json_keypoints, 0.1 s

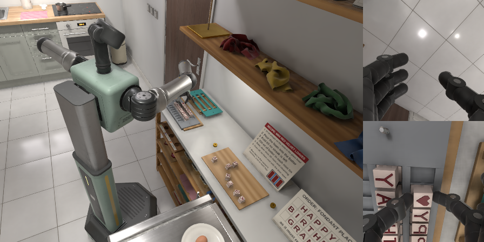R 642 -23 70, 5 0 -100, 96 -27 5, 22, tips 0 -22 144, 23 79 145, 0 18 145, -23 81 144. L 250 699 -5, -1 0 -100, -19 98 0, 40, tips 0 29 145, 23 -28 147, 0 -28 147, -23 -28 147. Base. Camera -474 -856 1104, 60 45 -66, 64 -76 6
{"right": {"points": [636.0, -22.3, 189.5, 622.1, -17.1, 68.6, 662.5, -28.2, 70.8], "thumb": [0.0, -21.5, 143.7], "index": [23.0, 79.5, 144.8], "middle": [0.0, 18.1, 145.5], "ring": [-23.0, 81.2, 144.2]}, "left": {"points": [251.2, 699.0, 115.2, 244.5, 728.7, -4.7, 255.9, 669.9, -4.9], "thumb": [0.0, 29.5, 144.8], "index": [23.0, -28.1, 146.6], "middle": [0.0, -28.1, 146.6], "ring": [-23.0, -28.1, 146.6]}, "base": [0.0, 0.0, 0.000]}

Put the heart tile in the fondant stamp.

{"right": {"points": [636.9, -21.9, 191.5, 621.1, -16.3, 70.4, 665.8, -28.6, 72.9], "thumb": [0.0, -25.5, 143.7], "index": [23.0, 79.8, 144.9], "middle": [0.0, 20.1, 145.5], "ring": [-23.0, 80.8, 144.4]}, "left": {"points": [251.4, 699.6, 114.5, 244.6, 729.3, -5.3, 256.0, 670.4, -5.6], "thumb": [0.0, 29.3, 145.3], "index": [23.0, -27.4, 147.0], "middle": [0.0, -27.4, 147.0], "ring": [-23.0, -27.4, 147.0]}}
